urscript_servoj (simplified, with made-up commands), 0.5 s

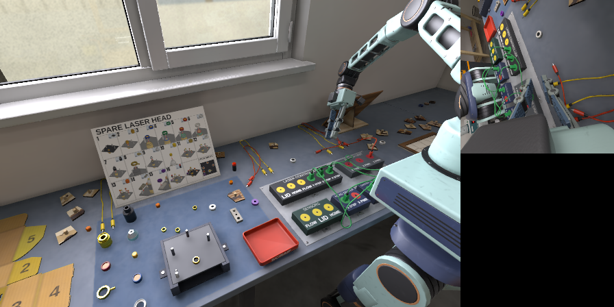R joints 34 68 16 69 4 80 -99, 474 -118 95, -39 52 -76, 84 -13 -52, 24. Torso joints 452. Base. Camera -118 592 587, 76 -32 -57, -41 -91 -4
servoj([0.5999, 1.1866, 0.2725, 1.2025, 0.0770, 1.4015, -1.7287])
rq_move(211)
set_torso([0.452])
set_base([0.000, 0.000, 0.0000])

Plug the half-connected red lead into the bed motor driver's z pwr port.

servoj([0.8075, 1.2033, 0.4817, 1.4311, 0.0683, 1.0156, -2.2891])
set_base([0.000, 0.000, -0.0002])
